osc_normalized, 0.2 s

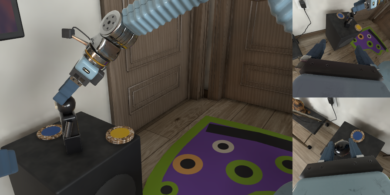R 707 1 550, 52 49 -70, 69 -73 0, 47. L 475 284 599, 60 -58 -55, -61 -78 15, 94. Camera 155 324 795, 58 -71 -40, -78 -63 -3

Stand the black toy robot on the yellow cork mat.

[0.004, -0.002, -0.003, 0.000, 0.000, 0.000, -0.87, 0.000, 0.000, 0.000, 0.000, 0.000, 0.000, -1.00]
